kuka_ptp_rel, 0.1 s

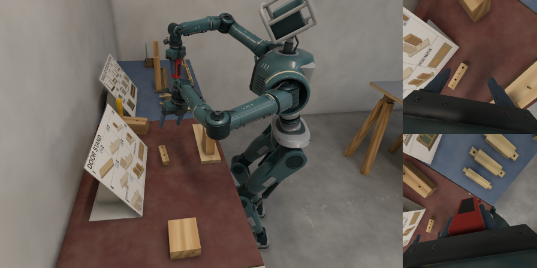R joints 118 23 -116 70 -62 87 -110, 552 -156 299, 0 -1 -100, -49 -87 1, 42. L joints 77 37 -79 99 65 -87 11, 531 151 155, 31 1 -95, -72 -65 -24, 86. Torso joints 388. Base. Camera 304 1154 822, 6 -81 -58, -99 -10 3

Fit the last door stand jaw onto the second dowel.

R: GRIP(32.0)
L: PTP_REL {A1 1.22, A2 0.80, A3 -0.02, A4 -2.45, A5 -0.65, A6 0.09, A7 -4.37}
L: GRIP(109.5)
